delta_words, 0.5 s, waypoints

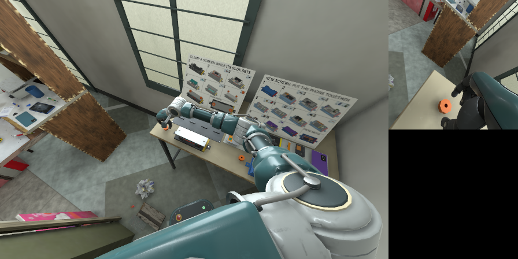R -173 646 442, 1 100 0, -90 1 43, 27, tips 15 17 124, 15 76 125, 6 43 74, -10 40 66, -22 39 59. Base. Head -18 57. Camera 691, 0 84 54, 100 0 0

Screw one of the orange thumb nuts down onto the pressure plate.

R left 7 down 9 away 4 ccw 2 tipleft 1 close 1t500500500i500500501m500500500l500500500 B500500500
